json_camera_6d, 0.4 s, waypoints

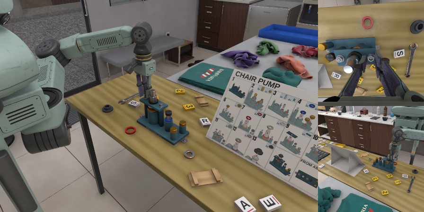R -55 -56 937, 3 84 54, -66 -39 64, 21. Base. Camera 598, -2 -84 -54
{"arm": {"position": [-0.055, -0.056, 0.937], "rotation": [-0.747, 0.377, -0.547, -0.664, -0.389, 0.638], "gripper": 0.021}, "base": [0.000, 0.000, 0.000]}

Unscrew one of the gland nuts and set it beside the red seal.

{"arm": {"position": [-0.055, -0.056, 0.937], "rotation": [-0.913, 0.241, -0.329, -0.407, -0.484, 0.775], "gripper": 0.012}, "base": [0.000, 0.000, 0.000]}
